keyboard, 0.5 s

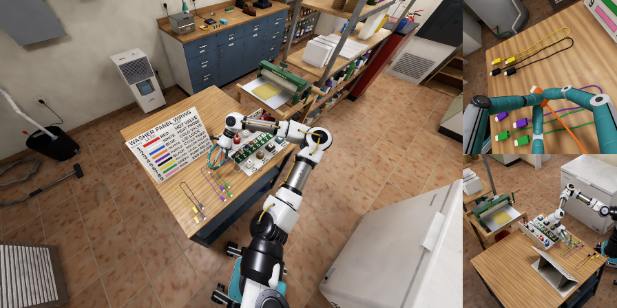R -110 774 426, -45 73 -51, 6 60 80, 5, tips 0 -1 197, 10 5 199, -14 5 199. Base. Head -71 56. Camera 900, 0 83 56, 100 0 0

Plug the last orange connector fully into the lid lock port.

> d45 r100 w38 i19 q27 j17 x1
